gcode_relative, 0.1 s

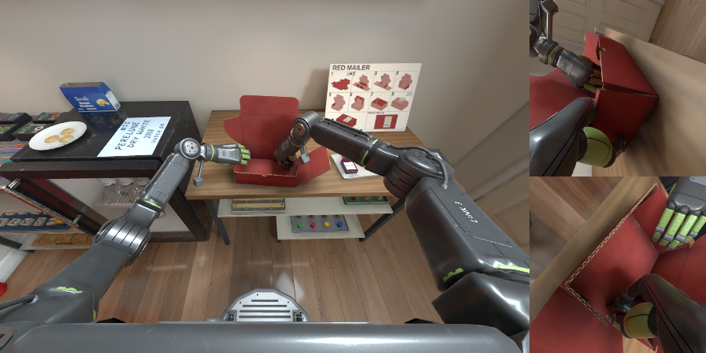R 603 -109 849, 21 -41 -89, 15 91 -38, 0, tips 17 46 123, 18 61 127, 5 58 127, -18 119 119, -28 49 109. L 620 111 848, 59 -16 -79, 7 99 -14, 11, tips 17 -46 120, 22 -72 125, 4 -74 124, -12 -85 122, -28 -75 109. Base. Head 0 50. Camera 98 1 1377, 64 0 -77, 0 -100 0

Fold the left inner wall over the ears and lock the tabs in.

T2 G91 G1 X0.1 Y1.3 Z1.0 A0.0 B0.0 C0.0 S0.1
T2 M100 (thumb) 0.1 -1.4 -1.0
T2 M100 (ring) 0.0 1.8 -1.0
